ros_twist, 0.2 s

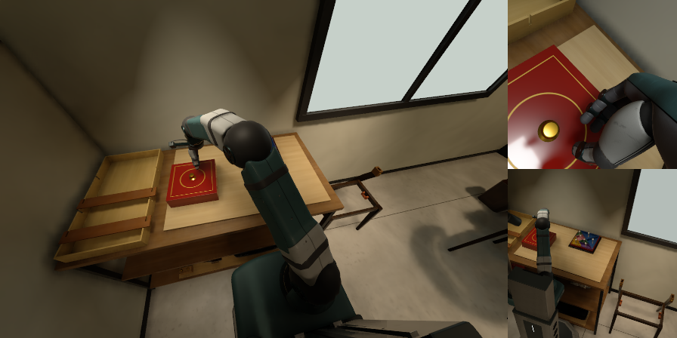R 607 303 139, -35 7 -93, 93 14 -34, 23, tips 15 28 124, 24 66 126, 6 66 125. Base. Camera 16 156 731, 64 -14 -75, -22 -98 0

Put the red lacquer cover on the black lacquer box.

twist: {linear: {x: -0.050, y: 0.101, z: -0.009}, angular: {x: -0.13, y: -0.25, z: 0.96}}
gripper: {position: 0.023}
thumb: {thumb_x: 0.000, thumb_y: 0.000, thumb_z: 0.000}
index: {index_x: 0.000, index_y: 0.000, index_z: 0.000}
middle: {middle_x: 0.000, middle_y: 0.000, middle_z: 0.000}
cmd_vel: {linear: {x: 0.000, y: 0.000}, angular: {z: 0.00}}
